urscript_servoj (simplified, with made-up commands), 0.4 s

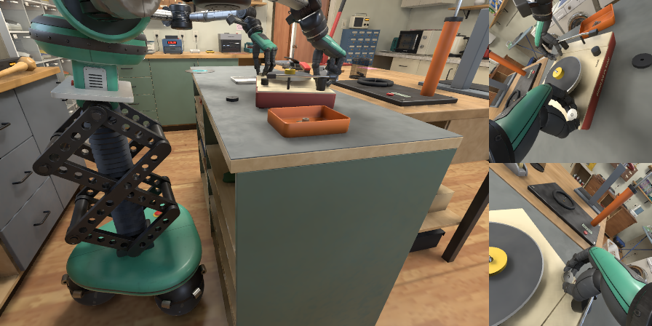R joints 103 59 -96 94 66 -60 48, 620 -281 930, -1 1 -100, 100 -8 -1, 17, tips 13 31 124, 25 62 126, 6 62 125, -10 40 59, -21 41 53. L joints 96 29 -86 89 92 -56 -10, 541 -28 931, 0 2 -100, -38 92 2, 17, tips 16 -29 124, 24 -61 125, 7 -62 126, -10 -40 59, -21 -40 53. Torso joints 216. Base. Camera 72 -900 1057, 37 80 -47, 91 -41 1
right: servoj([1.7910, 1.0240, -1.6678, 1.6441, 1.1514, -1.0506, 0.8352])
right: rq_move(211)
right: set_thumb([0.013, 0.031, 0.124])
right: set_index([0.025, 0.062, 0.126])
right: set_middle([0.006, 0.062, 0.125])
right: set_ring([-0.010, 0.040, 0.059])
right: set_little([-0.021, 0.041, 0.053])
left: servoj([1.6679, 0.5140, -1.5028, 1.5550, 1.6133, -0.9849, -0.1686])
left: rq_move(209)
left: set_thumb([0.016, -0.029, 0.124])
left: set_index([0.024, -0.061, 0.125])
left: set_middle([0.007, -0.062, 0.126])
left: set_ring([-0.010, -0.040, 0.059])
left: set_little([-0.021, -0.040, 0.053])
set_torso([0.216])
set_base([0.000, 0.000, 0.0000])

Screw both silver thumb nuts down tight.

right: servoj([1.7842, 0.7683, -1.6606, 1.5046, 0.9781, -1.5973, 1.6753])
right: rq_move(249)
right: set_thumb([0.019, 0.057, 0.114])
right: set_index([0.022, 0.047, 0.121])
right: set_middle([0.006, 0.050, 0.120])
right: set_ring([-0.011, 0.042, 0.057])
right: set_little([-0.022, 0.042, 0.051])
left: servoj([1.6231, 0.2405, -1.3793, 1.0227, 2.0020, -1.4669, -1.2718])
left: rq_move(249)
left: set_thumb([0.016, -0.058, 0.113])
left: set_index([0.022, -0.049, 0.120])
left: set_middle([0.006, -0.046, 0.119])
left: set_ring([-0.011, -0.042, 0.057])
left: set_little([-0.021, -0.042, 0.052])
set_torso([0.215])
set_base([0.000, 0.000, 0.0001])
